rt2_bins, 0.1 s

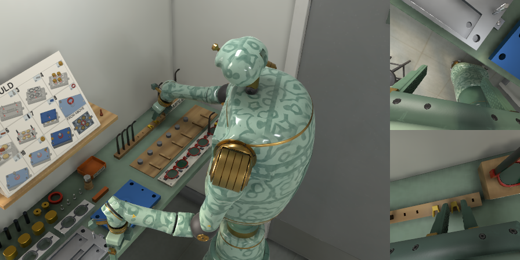R 512 -495 875, 39 -14 -91, -33 -94 0, 24. L 387 263 910, 0 0 -100, 0 -100 0, 110. Base. Camera -93 1138 2321, 18 -73 -66, -97 -26 1

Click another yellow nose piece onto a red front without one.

0 129 128 127 128 128 128 199 128 128 128 128 128 128 0 128 128 128
